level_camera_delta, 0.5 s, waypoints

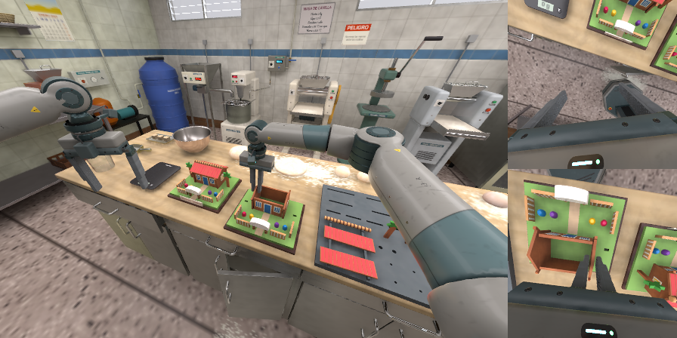R 12 490 547, 0 100 0, -93 0 37, 17. L -409 341 396, 0 100 0, 100 0 9, 128. Base. Camera 593, 0 58 82, 100 0 0

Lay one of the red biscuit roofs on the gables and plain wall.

R509434495500505500500 L500500500500500500500 B500500500
